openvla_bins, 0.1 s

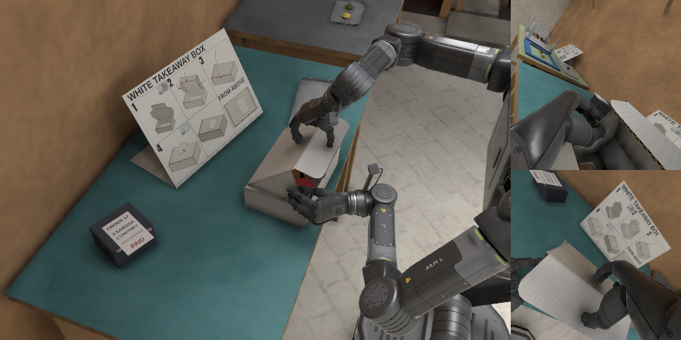R 150 -76 1281, 16 67 73, -90 -21 38, 68, tips 15 5 124, 23 88 125, 7 88 125, -10 40 66, -22 39 60. L 95 58 1253, -84 -30 45, 54 -47 69, 2, tips 17 -33 125, 24 -51 125, 5 -48 123, -10 -43 56, -22 -42 51. Base. Camera 1065, -1 -69 -72

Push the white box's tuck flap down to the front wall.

128 128 128 128 128 128 181 128 128 128 128 128 128 128 128 128 128 128 128 128 128 128 128 128 128 128 128 128 18 129 129 128 128 126 128 128 127 128 128 128 128 128 128 128 128 128 128
